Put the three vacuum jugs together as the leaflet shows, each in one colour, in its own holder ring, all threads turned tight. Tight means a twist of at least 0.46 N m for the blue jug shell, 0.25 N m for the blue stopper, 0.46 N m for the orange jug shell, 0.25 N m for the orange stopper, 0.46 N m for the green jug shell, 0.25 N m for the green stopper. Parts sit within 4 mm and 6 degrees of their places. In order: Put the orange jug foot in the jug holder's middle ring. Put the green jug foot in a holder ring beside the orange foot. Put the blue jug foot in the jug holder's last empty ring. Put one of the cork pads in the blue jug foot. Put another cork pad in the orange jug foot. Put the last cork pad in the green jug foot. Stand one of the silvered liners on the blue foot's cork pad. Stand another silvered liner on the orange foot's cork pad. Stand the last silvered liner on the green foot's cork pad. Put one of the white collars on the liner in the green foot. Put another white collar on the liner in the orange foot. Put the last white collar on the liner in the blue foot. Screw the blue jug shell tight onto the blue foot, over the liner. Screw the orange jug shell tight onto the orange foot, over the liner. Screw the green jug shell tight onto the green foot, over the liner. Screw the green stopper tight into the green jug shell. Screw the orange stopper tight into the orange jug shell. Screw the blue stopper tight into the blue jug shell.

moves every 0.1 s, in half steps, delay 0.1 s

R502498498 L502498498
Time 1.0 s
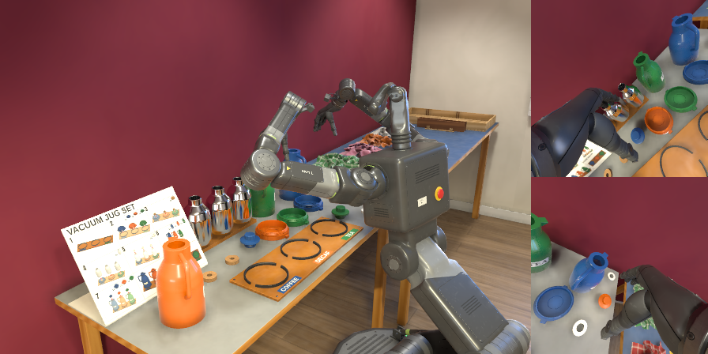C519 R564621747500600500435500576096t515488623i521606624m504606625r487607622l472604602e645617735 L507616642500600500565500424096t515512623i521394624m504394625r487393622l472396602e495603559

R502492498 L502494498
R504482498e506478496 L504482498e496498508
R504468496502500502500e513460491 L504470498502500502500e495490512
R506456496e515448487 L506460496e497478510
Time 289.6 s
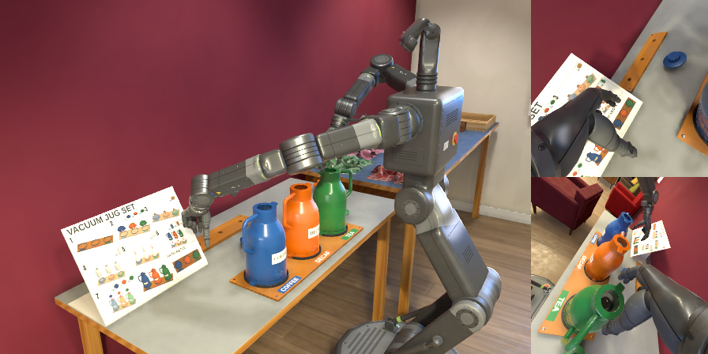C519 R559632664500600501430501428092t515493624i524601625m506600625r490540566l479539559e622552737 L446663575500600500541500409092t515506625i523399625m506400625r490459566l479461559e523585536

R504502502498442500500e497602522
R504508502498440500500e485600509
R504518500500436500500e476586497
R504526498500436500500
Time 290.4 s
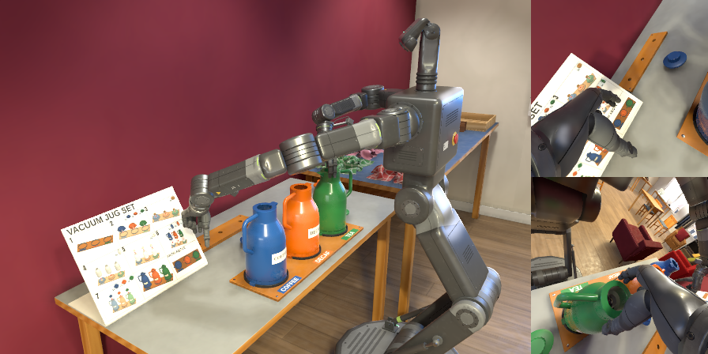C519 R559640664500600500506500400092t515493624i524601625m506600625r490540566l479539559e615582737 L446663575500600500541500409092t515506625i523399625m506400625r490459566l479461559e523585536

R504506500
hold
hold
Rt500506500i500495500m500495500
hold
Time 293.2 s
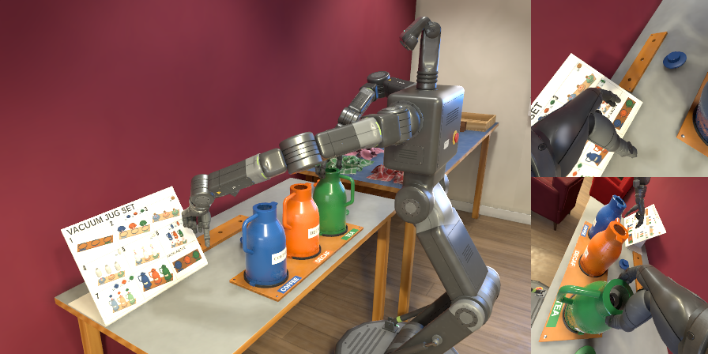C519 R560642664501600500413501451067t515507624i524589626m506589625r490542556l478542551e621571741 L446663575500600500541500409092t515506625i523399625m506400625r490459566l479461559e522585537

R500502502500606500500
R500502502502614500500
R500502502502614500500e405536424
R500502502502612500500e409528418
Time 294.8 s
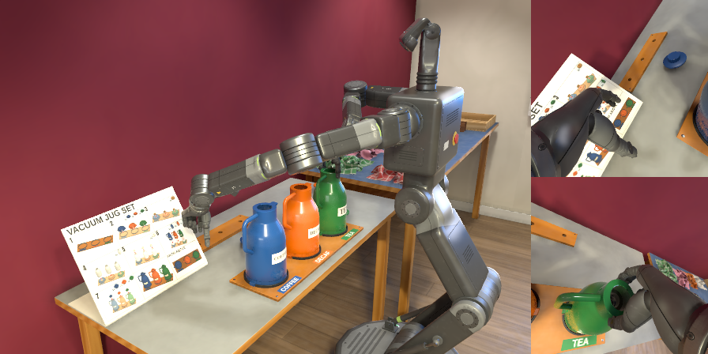C519 R560642664500600500453500588066t510507624i526587626m507589625r490543556l478542551e591575715 L446663575500600500541500409092t515506625i523399625m506400625r490459566l479461559e523585536

Rt520548487i494477497
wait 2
Rt515537494i496482499m498483498
Rt506513500i498494500m499494500
Rt500499500i500501500m500501500
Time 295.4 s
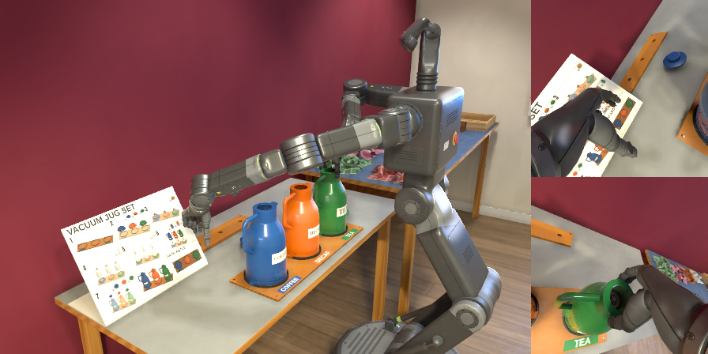C519 R560642663499600500456500590066t510507624i525587626m506589625r490543556l478542551e591573714 L446663575500600500541500409092t515506625i523399625m506400625r490459566l479461559e523585536

Rt500499500m501502500
Rt501499500i500502500m501503500
Rt501500500i500503500m500503500
Rt503497500i500506500m500506500r500499501l500499501
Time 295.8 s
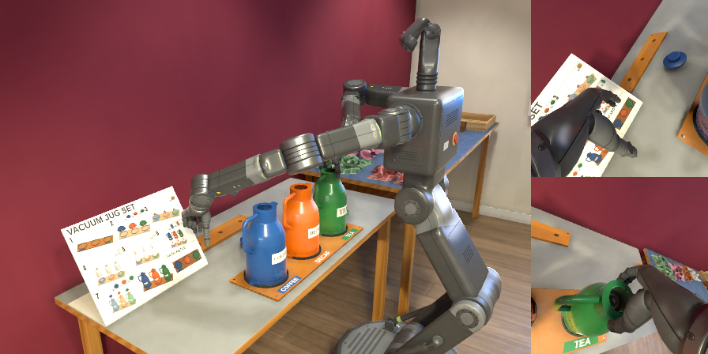C519 R560642664500600500459500591073t509502624i525589626m507591626r490543556l478542551e590574714 L446663575500600500541500409092t515506625i523399625m506400625r490459566l479461559e523585536

R502498500500502500500t505491500i500511500m500510500r500499502
Rt507487500i499511500m500513500r500498506l501498505
Rt504491500i499506500m499508500r500499504l501499504
Rt502499500i499502499m499502499r500499506l501498504
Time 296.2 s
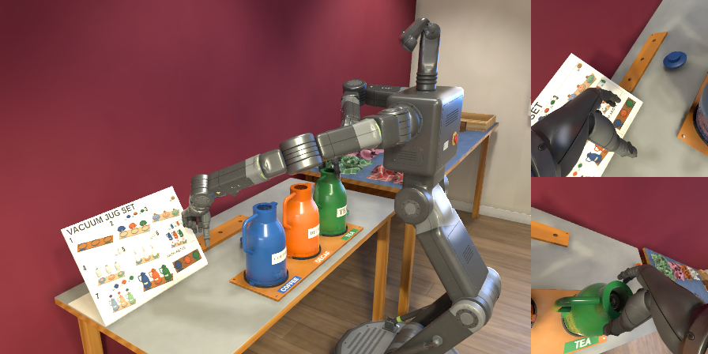C519 R559642664500600500459500591096t515491624i525602626m507603626r490541560l478540554e590574713 L446663575500600500541500409092t515506625i523399625m506400625r490459566l479461559e523585536

Rt500503501i499499500m500498500r500499505l500500504
Rt500503501i499499500m500497500
Rl500500503
Ri500499500r500500501
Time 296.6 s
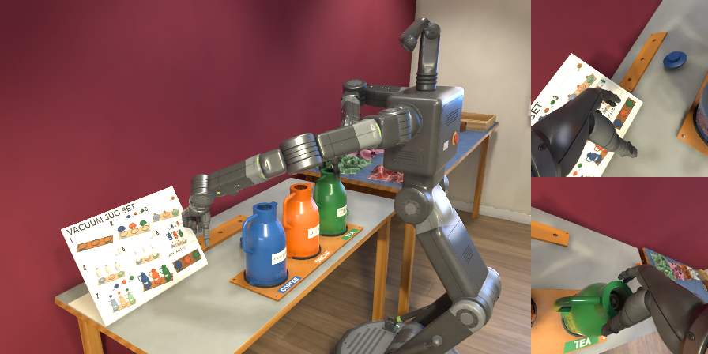C519 R559642664500600500460500591094t515492624i524601626m506602626r490540565l478539559e590574713 L446663575500600500541500409092t515506625i523399625m506400625r490459566l479461559e523585536

hold
hold
R502484502e499472492
R504464504e502442494
R509442513500494500500e515434509
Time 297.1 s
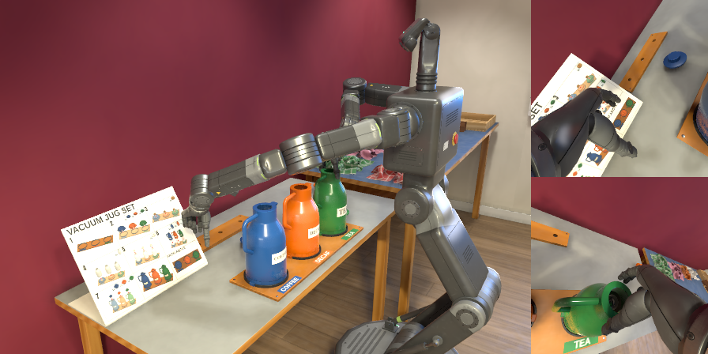C519 R559640664500600500460500591093t515493625i524600625m506601626r490540566l478539560e590572713 L446663575500600500541500409092t515506625i523399625m506400625r490459566l479461559e523585536

R520430529500486500500e536422526
R536438562500472500500e572420563
R550458591500458500500e610442595
R558484606498446498500e643484615
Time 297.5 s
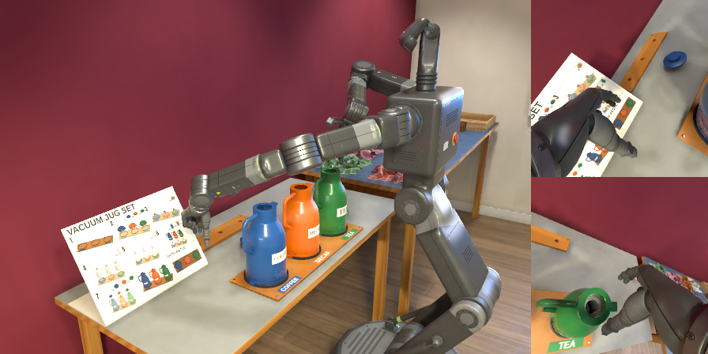C519 R564628673500600500447499585093t515493625i524600625m506601626r490540566l478539560e598556720 L446663575500600500541500409092t515506625i523399625m506400625r490459566l479461559e523585536

R556510604498440498500e661522612
R547550583500436500500
R534586558502434502500
R522608535502432500500
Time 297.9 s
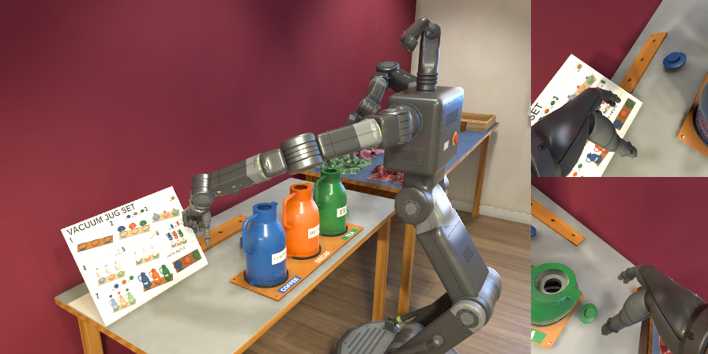C519 R574634692500600500416500554093t515493625i524600625m506601626r490540566l478539560e630559742 L446663575500600500541500409092t515506625i523399625m506400625r490459566l479461559e523585536

R513616523500432500500e573566525
R507622512500436500500e553574515
R506622506500440500500e536582508
R504614504500452500500
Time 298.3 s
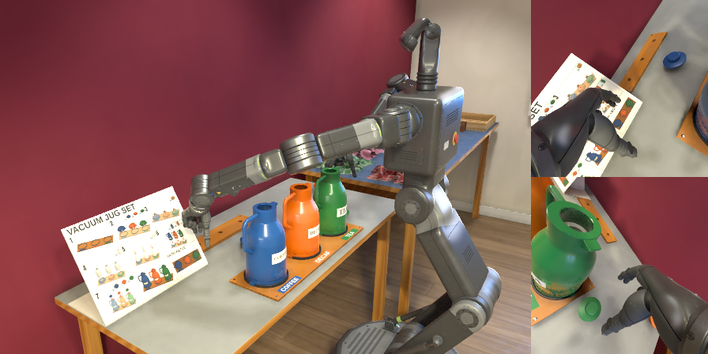C519 R576658696501600501400500510093t515493625i524600625m506601626r490540566l478539560e646574749 L446663575500600500541500409092t515506625i523399625m506400625r490459566l479461559e522585536

R504600504498462502500
R502574500498474502500
R502550500500486502500
R500526500
